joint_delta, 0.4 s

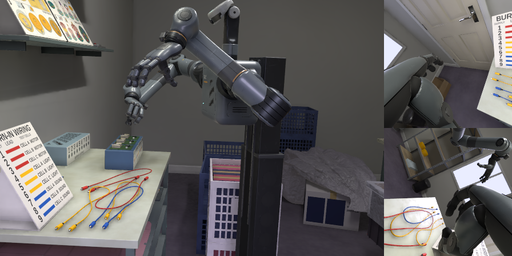R joints 57 96 -85 124 -12 38 43, 430 -121 1045, 33 46 -82, -34 87 36, 11, tips 17 28 108, 26 66 109, 6 44 75, -13 40 66. L joints -5 76 40 139 67 -113 65, 401 421 1235, 2 0 -100, -79 -62 -1, 96, tips 17 37 106, 32 -130 106, 6 -131 107, -21 -131 103. Torso joints 707. Base. Camera 545 1574 1307, -22 -96 -16, -98 21 4

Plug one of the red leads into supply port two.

R649302401348321721597501t500500500i500499500m500500500r500500500 L499499501500500500499500t501500500i500500499r500500500 B500500500
